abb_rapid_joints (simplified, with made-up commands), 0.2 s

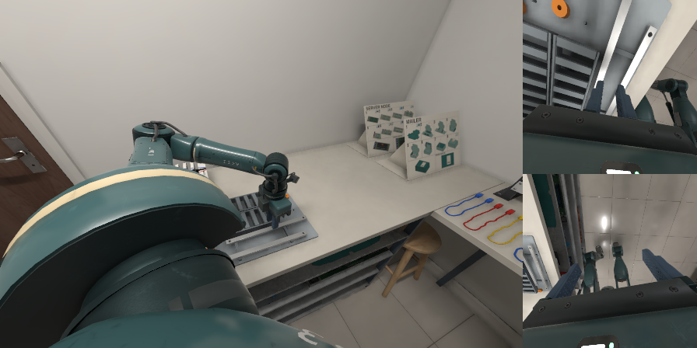R joints 113 37 -90 108 -68 97 -108, 398 -123 313, 0 0 -100, 0 -100 0, 110. L joints 64 84 -79 127 -101 80 36, 325 346 86, -1 0 -100, -15 -99 0, 23. Torso joints 397. Base. Head 54 36. Camera 81 71 540, 48 65 -59, 81 -59 0
T_ROB_R: MoveAbsJ [113.4,37.0,-90.2,107.6,-67.9,97.4,-108.0], v10, fine, tool0;
T_ROB_R: g_MoveTo 110.0;
T_ROB_L: MoveAbsJ [64.3,83.6,-79.4,126.7,-101.3,80.2,35.5], v10, fine, tool0;
T_ROB_L: g_MoveTo 23.3;
Set_torso [396.6];
Set_base [0.0,0.0,0.0];
Set_head [53.9,36.0];

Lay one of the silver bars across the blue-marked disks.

T_ROB_L: MoveAbsJ [61.9,76.9,-80.9,125.7,-106.0,78.8,35.6], v300, fine, tool0;
Set_base [-0.1,0.0,0.0];
Set_head [53.8,36.0];
